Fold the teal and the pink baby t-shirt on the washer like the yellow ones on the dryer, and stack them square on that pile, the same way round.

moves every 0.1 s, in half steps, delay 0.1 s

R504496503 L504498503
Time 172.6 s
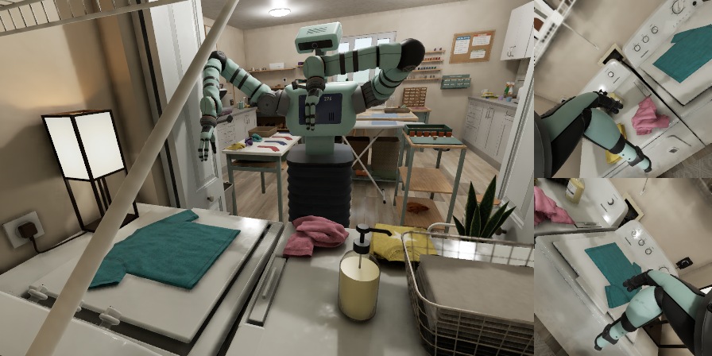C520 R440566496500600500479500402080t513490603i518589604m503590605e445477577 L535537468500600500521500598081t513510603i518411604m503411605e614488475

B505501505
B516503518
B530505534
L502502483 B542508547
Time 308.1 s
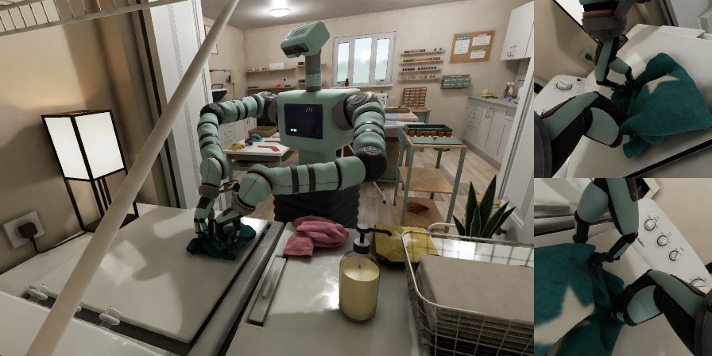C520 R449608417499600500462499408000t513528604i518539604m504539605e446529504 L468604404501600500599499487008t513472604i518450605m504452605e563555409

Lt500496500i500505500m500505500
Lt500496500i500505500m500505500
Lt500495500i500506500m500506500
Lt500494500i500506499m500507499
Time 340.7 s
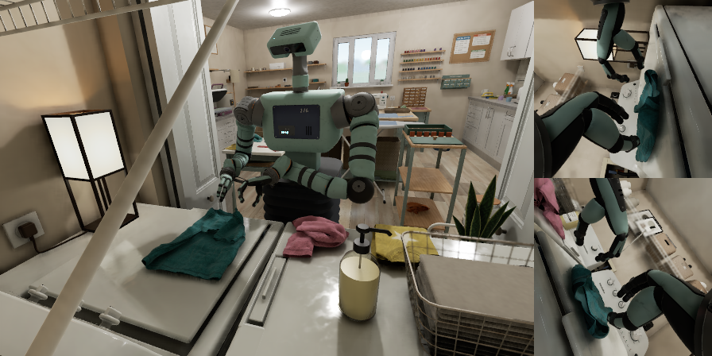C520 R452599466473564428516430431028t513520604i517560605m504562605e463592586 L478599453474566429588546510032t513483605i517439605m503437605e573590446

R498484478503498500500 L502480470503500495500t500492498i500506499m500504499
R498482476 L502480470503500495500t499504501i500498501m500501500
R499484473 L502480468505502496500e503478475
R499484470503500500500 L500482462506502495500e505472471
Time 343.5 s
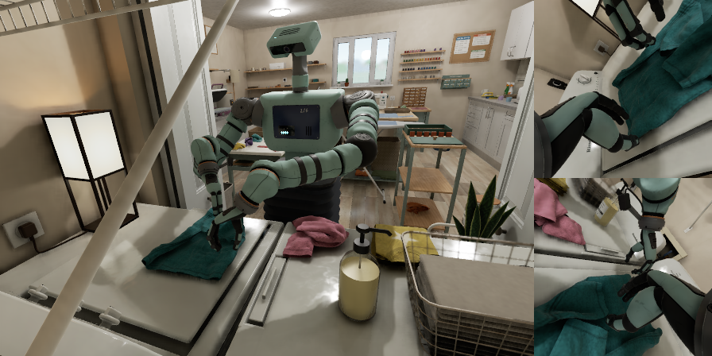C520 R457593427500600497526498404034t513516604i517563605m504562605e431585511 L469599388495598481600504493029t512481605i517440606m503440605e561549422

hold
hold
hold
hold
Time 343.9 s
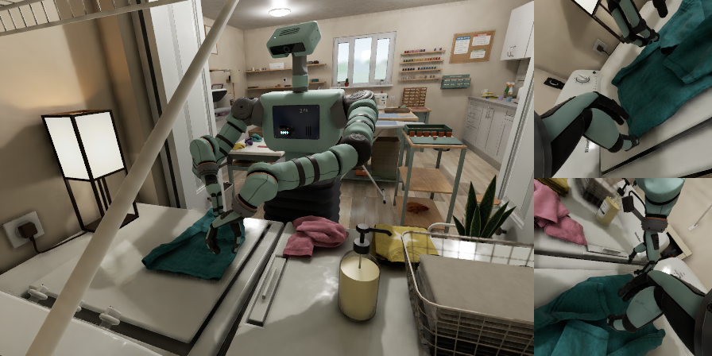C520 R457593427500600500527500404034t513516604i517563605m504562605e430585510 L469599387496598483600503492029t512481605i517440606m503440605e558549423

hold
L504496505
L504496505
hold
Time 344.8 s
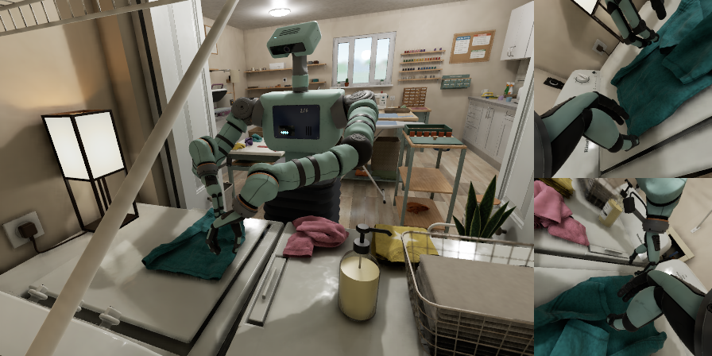C520 R458594427500600500531500405029t513519604i517560605m504562605e430585510 L469600387496598483600503492029t512481605i517440606m503440605e558550423

R504510499500478500500t500496500i500502500m500500501 L501508504503502500500
R506514498500476500500m500500501 L501510504
R504516499500474500500t499494501m500501500 L500512503500502500500
R504518499500474500500e509504495 L498512504500504500500
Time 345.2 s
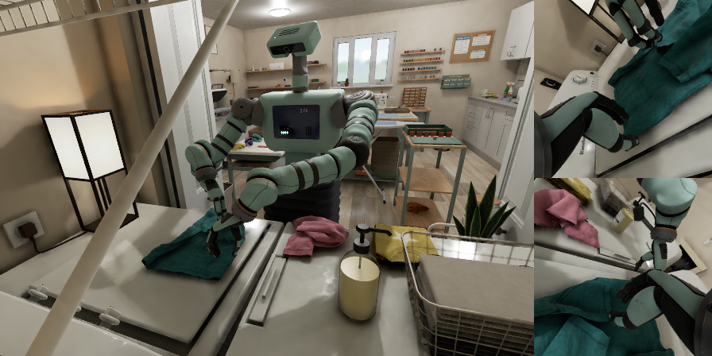C520 R458597426500600500546500411026t513521604i517559605m504560606e430585509 L468603387496599484599503490029t512481605i517440606m503440605e557551424

R503520500500474500500e511506494 L498512504
R504522502500474500500 L499512506500502500500
R504524502500476500500 L501512504499504498500
R503524500500480503500 L500510503
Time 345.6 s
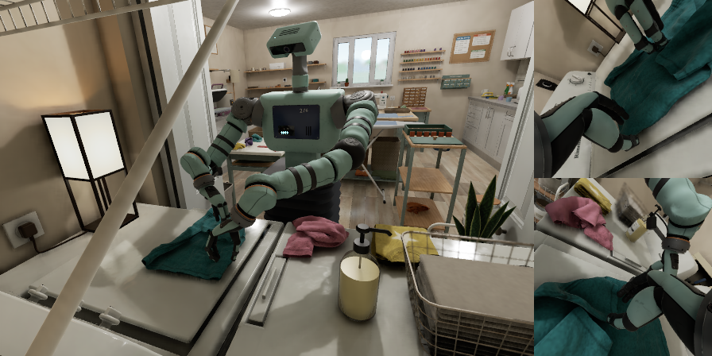C520 R459602426500600500563500422030t513518604i517561605m504560605e432585509 L467606388496599484599502488029t512481605i517440606m503440605e555553425

R501524502500484503500 L500510503502502499500
R503524503500486500500 L501508504
R503520503500488500500 L503506503500502500500
R501514502500490500500 L503504503
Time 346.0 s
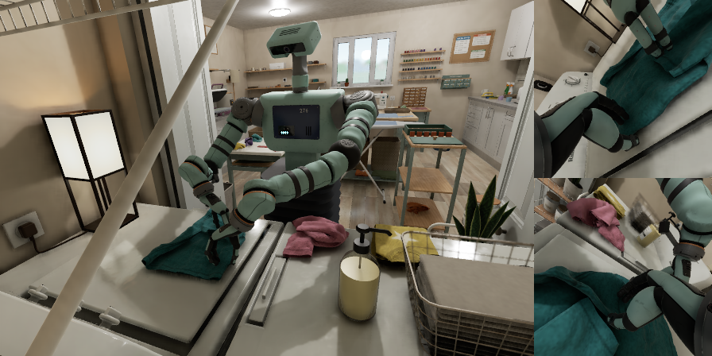C520 R459608426500600500573500432030t513518604i517561605m504560605e433586508 L467609388496599485599501486029t512481605i517440606m503440605e552554427

R503506500500494500500
R503500500
hold
hold
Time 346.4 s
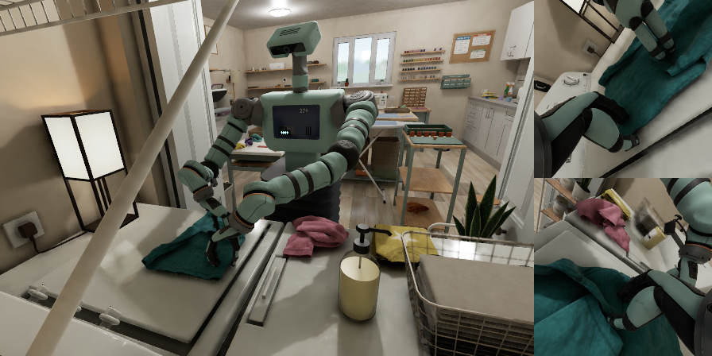C520 R459610426500600500576500435030t513518604i517561605m504560605e433587508 L467610388496599485599501485029t512481605i517440606m503440605e552554427

hold
hold
R503496503
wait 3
L503498503
L503500503
L503502500
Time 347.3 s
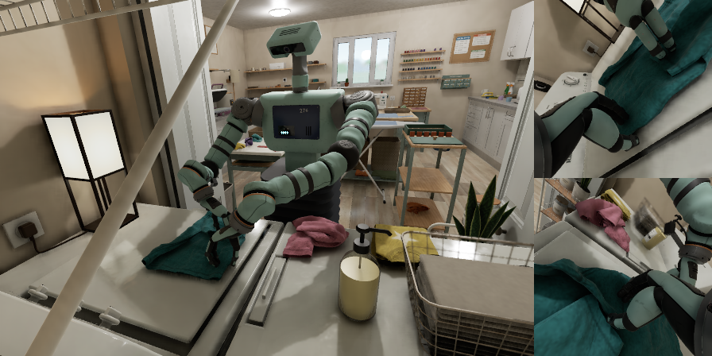C520 R459610426500600500576500435030t513518604i517561605m504560605e433587508 L467610388496599485599501485029t512481605i517440606m503440605e552554427

L503502500
L503502503
L503502503
L503502500
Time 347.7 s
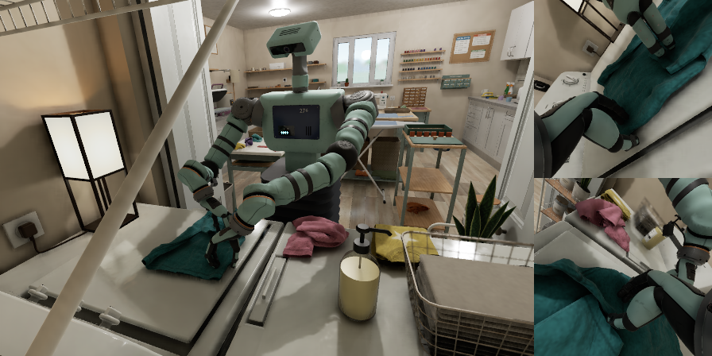C520 R459610426500600500576500435030t513518604i517561605m504560605e433587508 L467611388496599485599501485029t512481605i517440606m503440605e551555428

L503502500
L503502503
hold
L504502502
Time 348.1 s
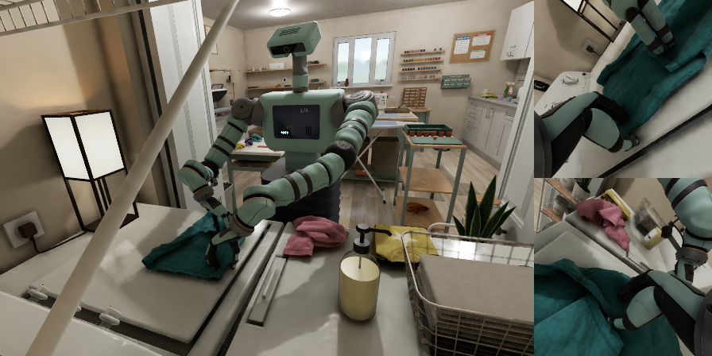C520 R459610426500600500576500435030t513518604i517561605m504560605e433587508 L466612388496599485599502485029t512481605i517440605m503440605e550555429

Li501499500
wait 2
L503502503t500494500i500505500m500505500
L501502504
L500502503t500494500m500505500
L500500503t500495500i500505500m500505500
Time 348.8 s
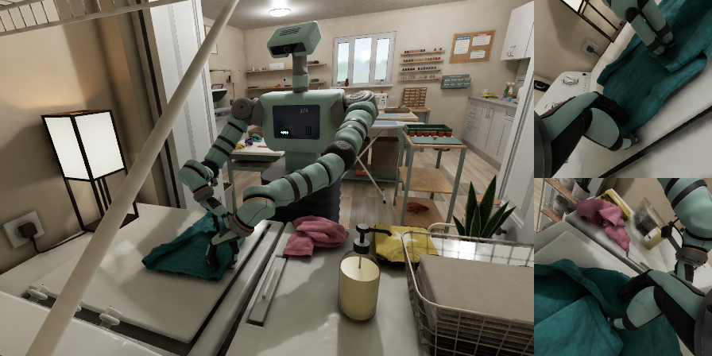C520 R459610426500600500576500435030t513518604i517561605m504560605e433587508 L466612388496599485599502485023t512478605i517442605m504443605e550555429

L500500503t500495500i500504500m500505500
L500502503t500495500i500505500m500505500
L501502504t500495500i500505500m500505500
L501502504t500494500i500505500m500505500
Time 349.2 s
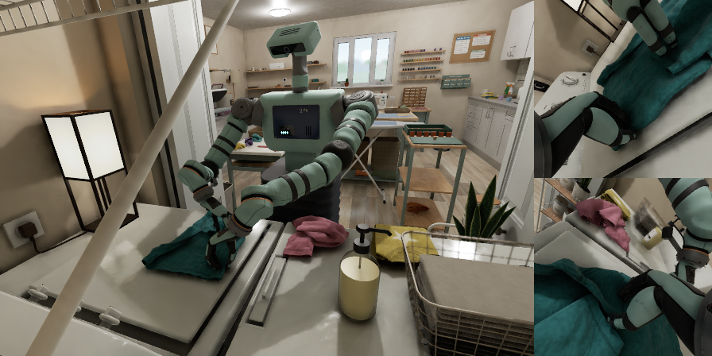C520 R459610426500600500576500435030t513518604i517561605m504560605e433587508 L465612388496599485599502485012t513472605i517447605m504449605e548554430

L500502503t500494500i501505500m500505500
L500502503t500494500i501505500m500505500
Lt500493499i500505500m500505500
L501504504t500492499i500505500m500506500
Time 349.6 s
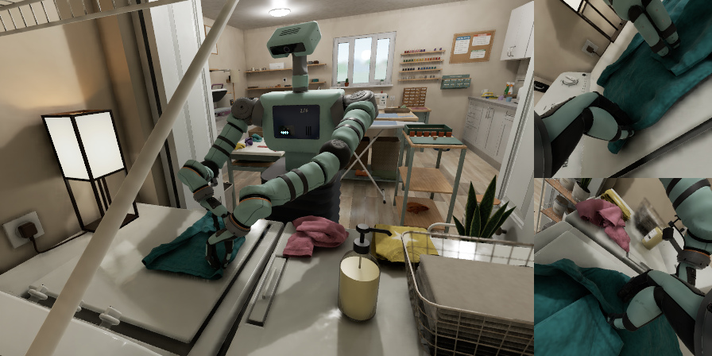C520 R459610426500600500576500435030t513518604i517561605m504560605e433587508 L464612388496599485599502485001t513467605i518453605m503454606e547554430

L501504504t500495499i500501500m500507499
L503502503t501490497i500504498m500504498
Lt502479493i499511496m501508496
Lt503471488i499517493m501510494
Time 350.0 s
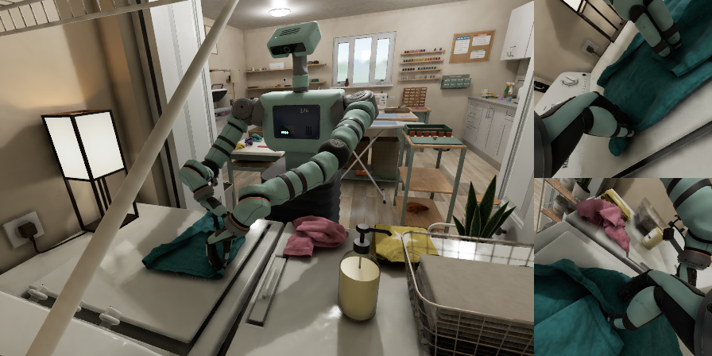C520 R459610426500600500576500435030t513518604i517561605m504560605e433587508 L464612388496599485599502485000t513468606i518455606m503457607e546554431

Lt503469487i498518493m501510495
Li499518492
hold
hold
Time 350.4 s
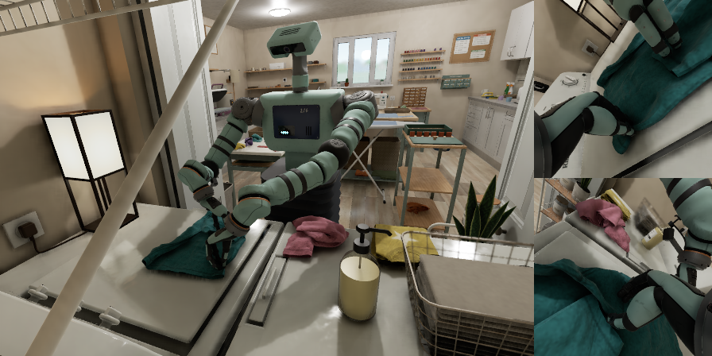C520 R459610426500600500576500435030t513518604i517561605m504560605e433587508 L464612388496599485599502485000t514466606i518456606m503460605e546554431

hold
R501500502t500505500i500496500m500496500
R501502502
R503500500t500505500m500496500
R504498499t500504500i500497500m500496500
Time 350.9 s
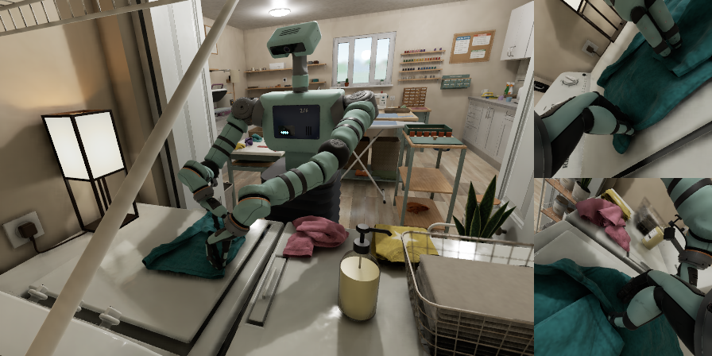C520 R459611426500600500576500435024t513522604i517558605m504558605e433587508 L464612388496599485599502485000t514466606i518456606m504460605e546554431

R505496496t500503500i500497500m500496500
R505496496t500503500i500497500m500496500
R506498498t500504500i500497500m500496500
R506498498i500497500m500496500
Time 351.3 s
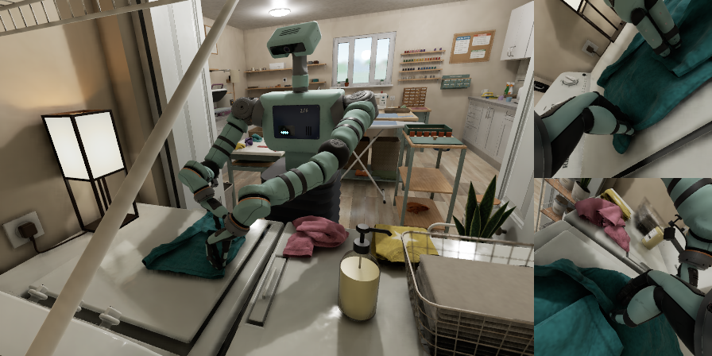C520 R459611425500600500576500435016t513525604i517554605m504553605e434587508 L464612388496599485599502485000t514466606i518456606m504460605e546554431

Rt500504500i500497500m500496500
R504498499t500504500i500496500m500495500
R506498498t500504500m500495500
R506496498t500504500i500496500m500495500
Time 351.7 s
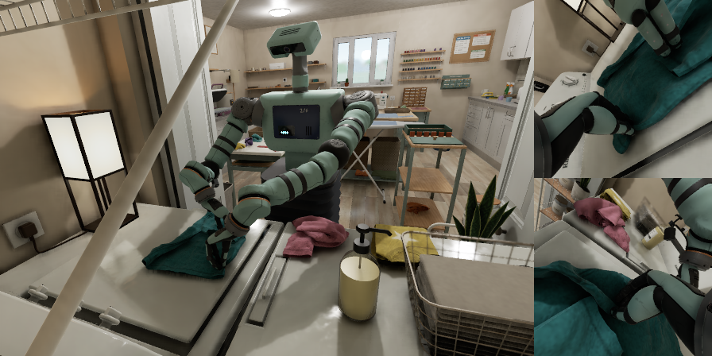C520 R460611425500600500576500435007t513530604i517551605m504548605e434587507 L464612388496599485599502485000t514466606i518456606m504460605e546554431

R506496498t500504500i500496500m500495500
Rt500505500i500496500m500495500
Rt500505500i500496500m500495500
R502498499t500506500i500495500m500495500
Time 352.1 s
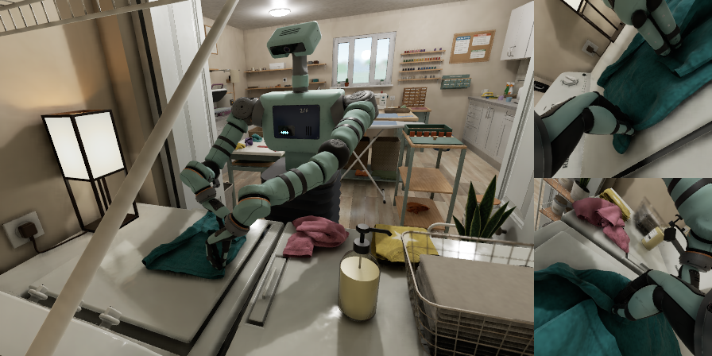C520 R461611424500600500576500435000t513533605i517547605m504543606e435587507 L464612388496599485599502485000t514466606i518456606m504460605e546554431

Rt500507499i500495499m500496499
Ri500494499
Rt500506498i500498499
Rt501514495i499493497m500496497
Rt502523491i498487494m501493496
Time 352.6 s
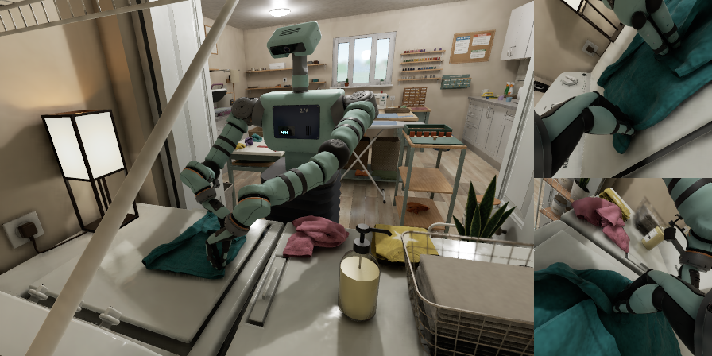C520 R461611424500600500576500435000t513536605i518544606m503539606e435586506 L464612388496599485599502485000t514466606i518456606m504460605e546554431

Rt503527488i498484492m501491495
R500494503 L504500505
R497488503500504500500 L503494503
R493482503500508500500 L501488504498498501500
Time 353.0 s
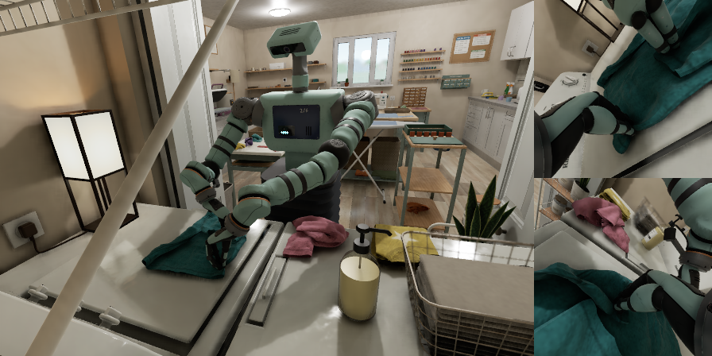C520 R461611424500600500576500435000t513540605i518544606m504538605e434586506 L464612388496599485599502485000t514466606i518456606m504460605e546554431

R491480505500508500500i497484493 L499482506
R491478508500508500500 L500478503498498501500
R489476509500510500500 L498476504497498500500
R488474510500512500500e493498508 L497476505497498500500
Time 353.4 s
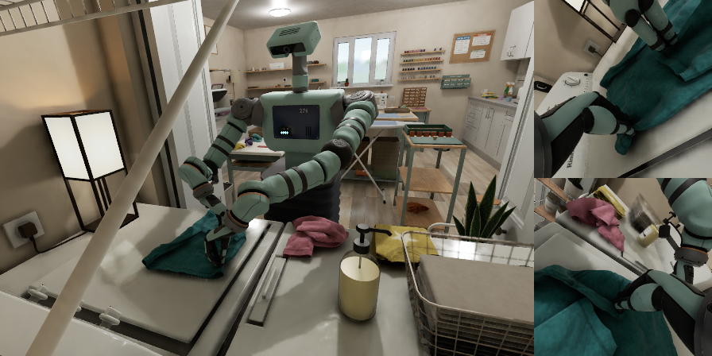C520 R459607425500600500572500431000t513541604i518544606m504538605e432585508 L463609388496599484599502487000t514466606i519456606m504460605e548553429

R486474511500512500500i498483492 L495476504497498503500
R487476513500512500500t500497500i500499499m499504500 L495478504497496503500
R488478514500514500500t500496500 L494480505
R487480516500516500500 L491482505497496500500
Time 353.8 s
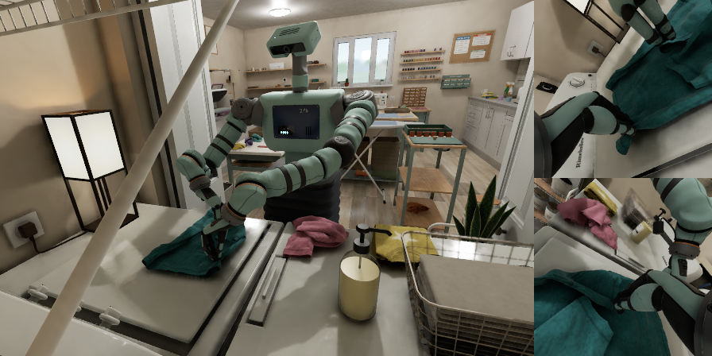C520 R455602427500600500566500425000t513540605i518544606m504538605e430585510 L461605389496598482599502489000t514466606i519456606m504460605e549551428

R485482517500516500500t500503498i499494498m500501500 L489484506496496501500
R487486518500516500500t500503499i499495499 L489488506495496504500
R488492520500518500500t500503499 L489492506495496504500
R486496524500520500500t500502499 L488496507497496505500
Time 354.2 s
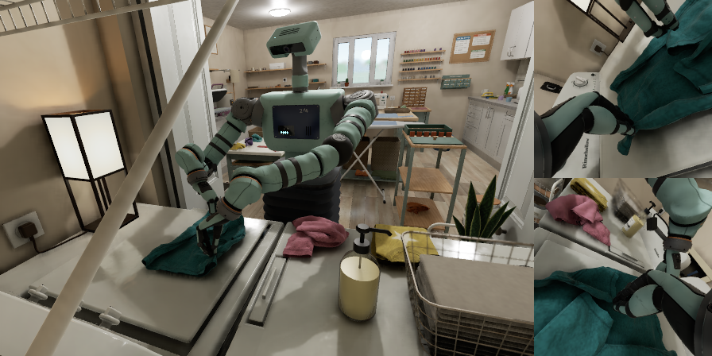C520 R452599431500600500556500417000t513538604i518545606m504540604e427584514 L458602389495598479600503492000t514466606i519456606m504460605e547550428

R487498528500522500500t500501499i500497499m500501501 L486498508498494507500
R488500533500524500500e501512533 L483500508498492507500
R488500536500524500500t500502499i500497499e503514536 L482500509498494507500
R492500535500522500500 L482500509497494505500
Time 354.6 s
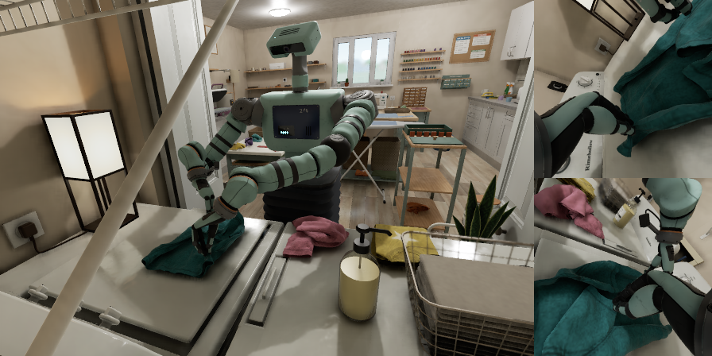C520 R449599436501600500541500409000t513537604i519544606m504540604e426586522 L454602390492597477600507496000t514466606i519456606m504460605e546550429

R496500534501522502500 L482502509497494505500
R500500528501522502500m499501500 L485502510497494505500
R503500523500520500500 L488504507498496504500
R507502518500518500500 L489504506498498504500
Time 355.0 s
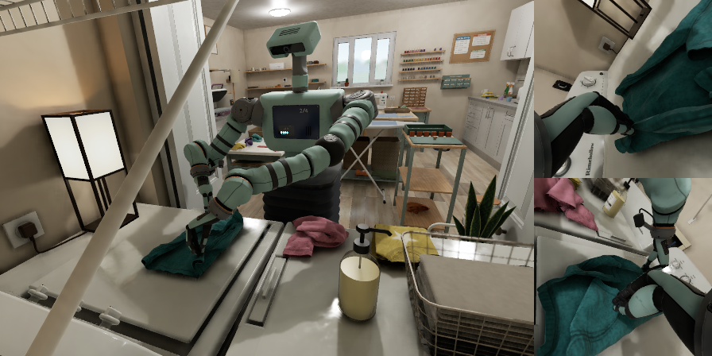C520 R447599443500600500525500403000t513538604i519544606m503539604e426588529 L450603392490596474599511500000t514466606i519456606m504460605e543551432

R507506515500516500500 L491504508
R507508512500514500500 L492506506
R509508511500512500500 L492506506
R510508510501510502500 L494506505
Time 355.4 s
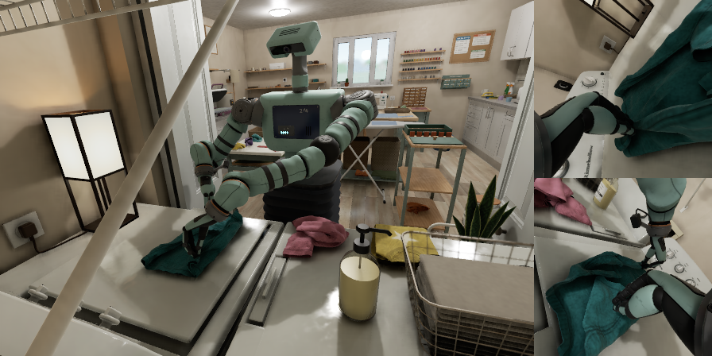C520 R448601447500600499512499401000t513538604i519544606m503539604e428590533 L447605393488596474599512501000t514466606i519456606m504460605e539552435

R511508507501510502500m500501501 L495504504
R509504505500508500500 L500502503
R505500503
hold
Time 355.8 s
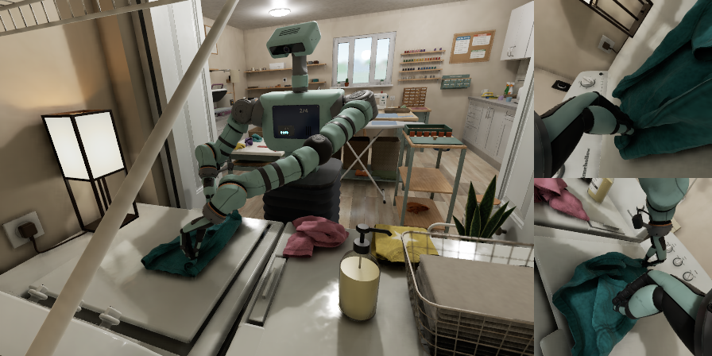C520 R449603448500600500505500400000t513538604i519544606m503540604e430592535 L445607393488596473599512501000t514466606i519456606m504460605e535552438

hold
L503496503
hold
hold
hold
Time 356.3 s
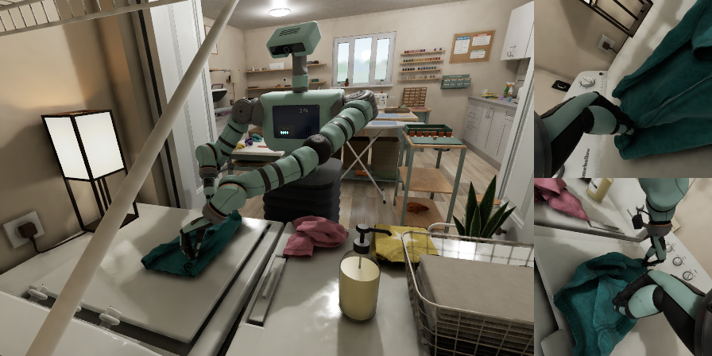C520 R449603448500600500505500400000t513538604i519544606m503540605e430592535 L445607393488596473599512501000t514466606i519456606m504460605e535552438

hold
Rm501501500
Rt499502499i500498499
Rm500501500
R503496497500496500500t499498500i500501500m500504501
R505494493500490500500t499489501i501508501m499511502
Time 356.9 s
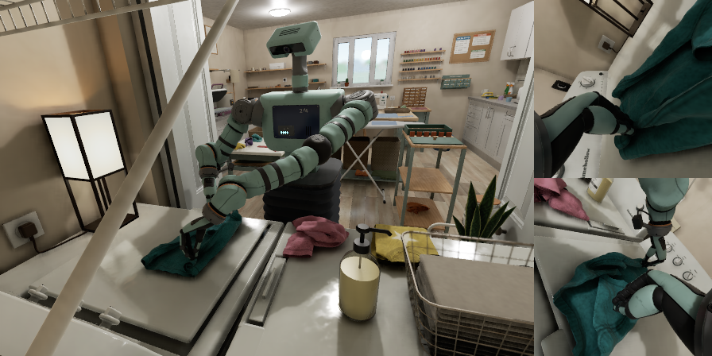C520 R449603448500600500505500400000t513538603i519544606m504540604e430592535 L445607393488596473599512501000t514466606i519456606m504460605e535552438

R507494492500488500500t499481500i500515500m499518502
R507492489500486500500t500482500i500516500m500513500
R507492487500482500500i499510500m500510500
R509492485500480500500t500495500i499504499
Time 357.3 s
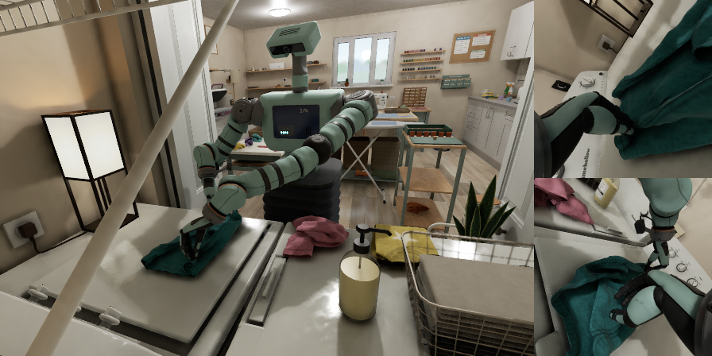C520 R450603446500600500513500401021t512523604i519557606m503555606e429591532 L445607393488596473599512501000t514466606i519456606m504460605e535552438

R509494485500478500500m500503500e498496478
R507494484498476501500i499500499
R508494481498476501500t500501500
R509494480500474500500t501501501i499499500
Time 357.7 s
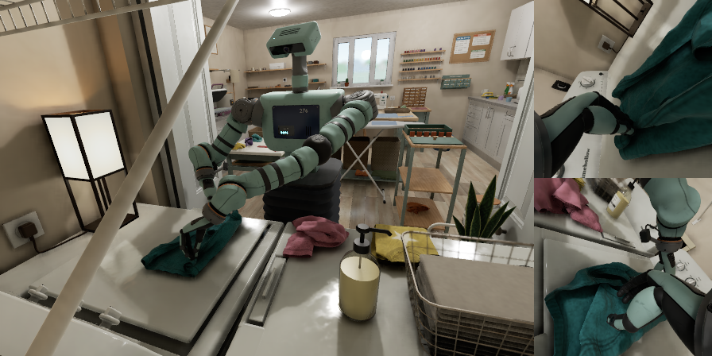C520 R451602442500600500530500405030t512517604i518561605m503560606e428589528 L445607393488596473599512501000t514466606i519456606m504460605e535552438

R509494480500472500500i500499500
R509494480500472500500
R509496480500472500500
R508496478500470500500
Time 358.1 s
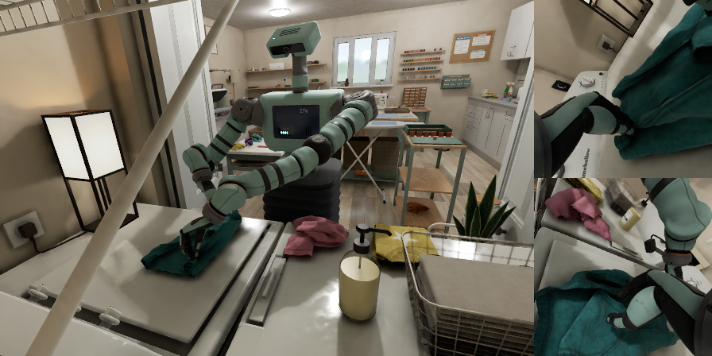C520 R452601438500600500549500413029t513518605i518560605m503560606e426586522 L445607393488596473599512501000t514466606i519456606m504460605e535552438

R510500477501472502500
R510504474503472503500e512492460
R510508474503474503500
R508512475503474503500
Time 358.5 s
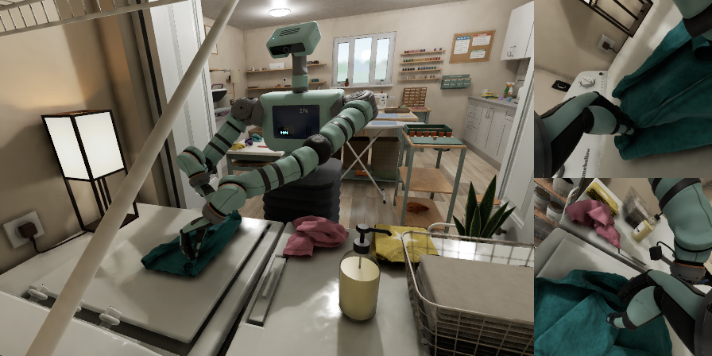C520 R454602432499600501567502426029t513518605i518560605m503560606e427584514 L445607393488596473599512501000t514466606i519456606m504460605e535552438

R508516481503476503500 L505496503
R509514485503480503500
R508512491501486504500
R507510497
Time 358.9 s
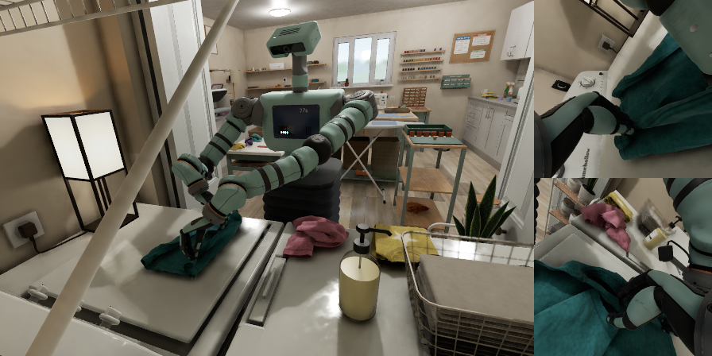C520 R455606427497600503579505439029t513518605i518560605m503560606e429582507 L445607393488596473599512501000t514466606i519456606m504460605e535551438

R507508499500500500500
R509506498
R509504498
R509500495
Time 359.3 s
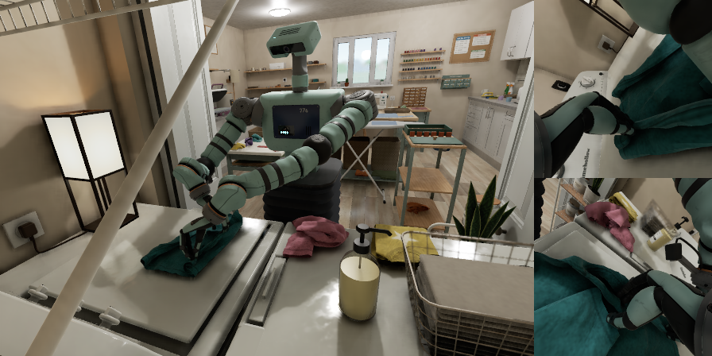C520 R456609427496600503581505441029t513518605i518560605m503560606e430583506 L445607393488596473599512501000t514466606i519456606m504460605e535551438

R509500495
R510500497
R509498498
hold
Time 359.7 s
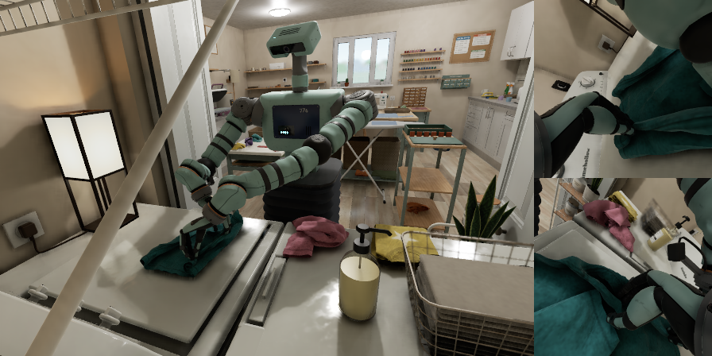C520 R458609425496600503581505441029t513518605i518560605m503560605e431583505 L445607393488596473599512501000t514466606i519456606m504460605e535551438

hold
hold
R501498502
R503502500
R506504501
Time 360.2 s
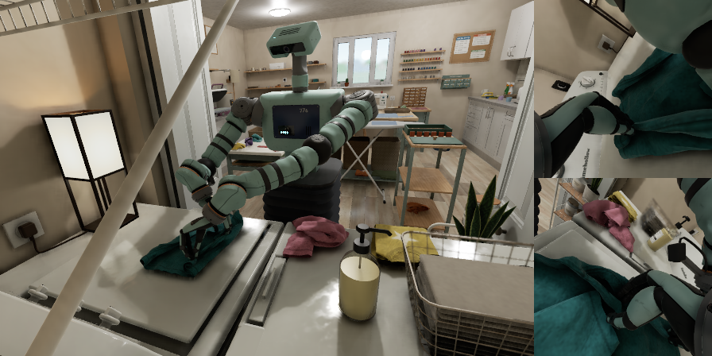C520 R458610425496600503581505441029t513518605i518560605m503560605e431583505 L445607393488596473599512501000t514466606i519456606m504460605e535551438

R507502499
hold
R503498500
Rm501500500
hold
R503500500
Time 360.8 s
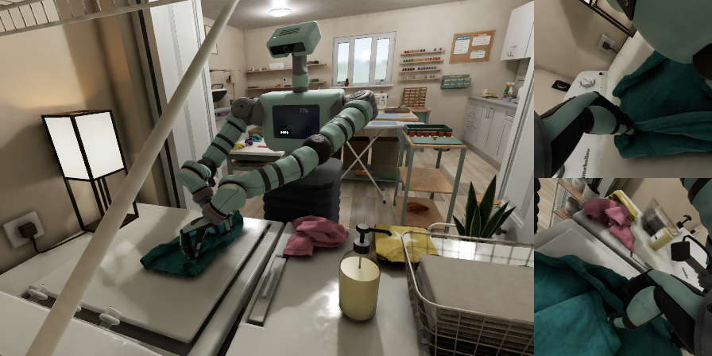C520 R458611425496600503581505441029t513518605i518560605m503560605e432583505 L445607393488596473599512501000t514466606i519456606m504460605e535551438

hold
hold
Rm500501500
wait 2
Rt500506499i500496500m499496500
hold
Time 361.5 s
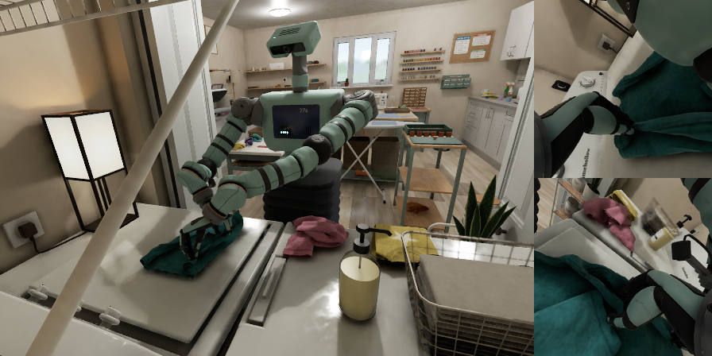C520 R458611425496600503581505441028t513519605i518559605m504559605e432583505 L445607393488596473599512501000t514466606i519456606m504460605e535551438

R504498502t500506500i500496500m500495500
R504500502t500504500i500496500m500495500
Rt500503500i500496500m500495500
Rt500504500i500496500m500495500
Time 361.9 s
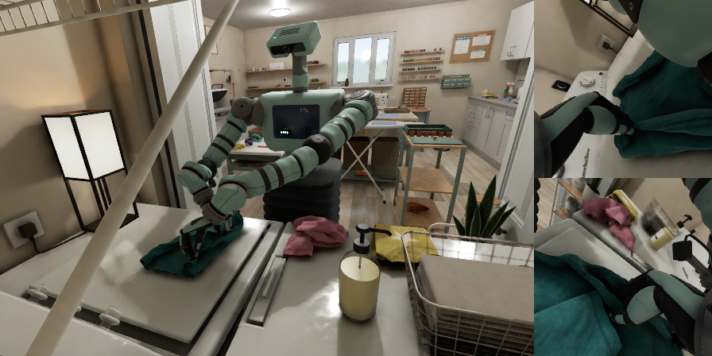C520 R459611425496600503581505441016t513525604i518554605m503553605e432584505 L445607393488596473599512501000t514466606i519456606m504460605e535551438

Rt500504500i500496500m500495500
Rt500504500i500496500m500495500
R501500502t500504500i500495500m500495500
Rt500504500i500495500m500495500
